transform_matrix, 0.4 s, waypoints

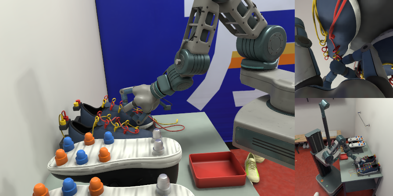R 537 279 99, 75 37 -55, -35 92 14, 84, tips 0 -126 136, 8 0 129, 0 -24 99, -8 0 129. Base. Camera -122 708 433, 72 -60 -34, -66 -75 -7
matrix: -0.560 -0.354 0.749 0.537 -0.086 0.924 0.372 0.279 -0.824 0.144 -0.548 0.099; gripper: 0.084; thumb: 0.000 -0.126 0.136; index: 0.008 0.000 0.129; middle: 0.000 -0.024 0.099; ring: -0.008 0.000 0.129
base: 0.000 0.000 0.000

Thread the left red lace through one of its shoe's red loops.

matrix: -0.665 -0.425 0.615 0.477 -0.243 0.901 0.359 0.252 -0.706 0.089 -0.702 0.169; index: 0.002 0.000 0.124; ring: -0.001 0.000 0.124
base: 0.000 0.000 0.001
